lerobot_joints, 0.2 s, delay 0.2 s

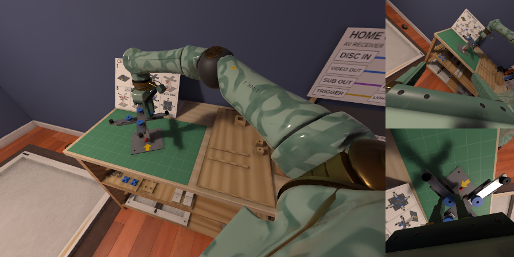R joints 107 19 -115 46 141 -97 16, 646 -231 164, 1 0 -100, -60 80 -1, 25. L joints -31 45 82 140 -91 96 -30, 291 367 317, 67 -56 -48, -46 -83 32, 110. Torso joints 314. Base. Head -40 43. Camera 139 -53 534, 57 -47 -68, -64 -77 0
{"right_j1.pos": 107.2, "right_j2.pos": 19.2, "right_j3.pos": -114.9, "right_j4.pos": 46.3, "right_j5.pos": 140.5, "right_j6.pos": -96.6, "right_j7.pos": 15.6, "right_grip.pos": 23, "left_j1.pos": -31.2, "left_j2.pos": 45.1, "left_j3.pos": 81.6, "left_j4.pos": 140.2, "left_j5.pos": -90.9, "left_j6.pos": 95.5, "left_j7.pos": -30.0, "left_grip.pos": 100, "t1.pos": 314.2, "forward.pos": 0.0, "left.pos": 0.0, "turn_left.pos": 0.0, "pan.pos": -39.5, "tilt.pos": 42.5}

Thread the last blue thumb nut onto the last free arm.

{"right_j1.pos": 107.9, "right_j2.pos": 18.8, "right_j3.pos": -116.4, "right_j4.pos": 46.1, "right_j5.pos": 141.9, "right_j6.pos": -96.2, "right_j7.pos": 68.1, "right_grip.pos": 0, "left_j1.pos": -31.1, "left_j2.pos": 45.3, "left_j3.pos": 81.9, "left_j4.pos": 140.2, "left_j5.pos": -90.8, "left_j6.pos": 95.6, "left_j7.pos": -29.8, "left_grip.pos": 100, "t1.pos": 313.0, "forward.pos": -0.1, "left.pos": -0.1, "turn_left.pos": 0.0, "pan.pos": -39.5, "tilt.pos": 42.6}
